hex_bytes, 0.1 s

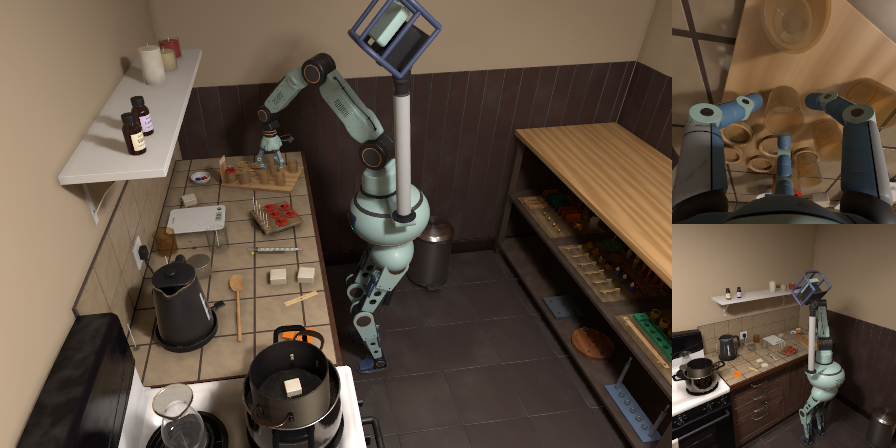R -300 1065 1987, 0 100 1, -25 0 -97, 56, tips 0 -36 146, 31 18 146, -31 18 146. Base. Camera 2034, -1 57 82, 100 2 0

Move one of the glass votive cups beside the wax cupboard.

800800800800800800A618008377FF7C97E37FF8377E37FF800800800
